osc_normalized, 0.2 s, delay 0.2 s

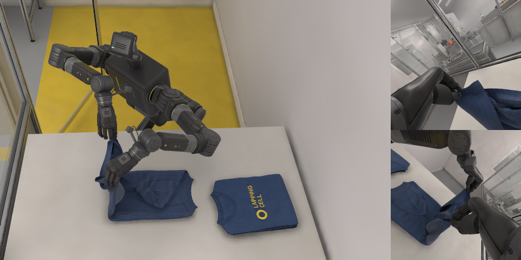R 419 236 1091, 8 11 -99, 58 80 14, 0, tips 14 46 123, 22 51 126, 6 47 125, -13 47 122, -28 49 109. L 575 390 1092, 40 -8 -91, -89 19 -41, 0, tips 14 -39 125, 21 -54 127, 1 -53 127, -13 -47 122, -28 -49 109. Base. Camera 1119 1140 2465, -53 -37 -76, -64 76 8

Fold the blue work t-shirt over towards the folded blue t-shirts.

[0.008, -0.046, -0.012, -0.003, 0.001, -0.013, 1.00, 0.000, 0.000, 0.000, 0.000, 0.000, 0.000, 0.000, 0.000, 0.000, 0.000, 0.000, 0.000, 0.000, 0.000, 0.000, 0.025, -0.029, -0.013, -0.001, 0.002, 0.007, 1.00, 0.000, 0.000, 0.000, 0.000, 0.000, 0.000, 0.000, 0.000, 0.000, 0.000, 0.000, 0.000, 0.000, 0.000, 0.000, 0.000, 0.000, 0.000]
